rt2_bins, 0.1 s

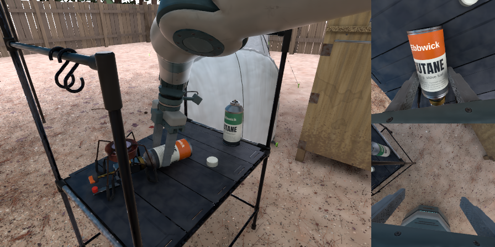R 718 14 447, 0 0 -100, 0 -100 0, 128. L 699 603 39, 0 21 -98, -88 -47 -10, 64. Camera 125 553 429, 90 -5 -44, -6 -100 -2

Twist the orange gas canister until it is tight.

0 128 128 128 128 128 128 0 128 128 128 128 128 128 147
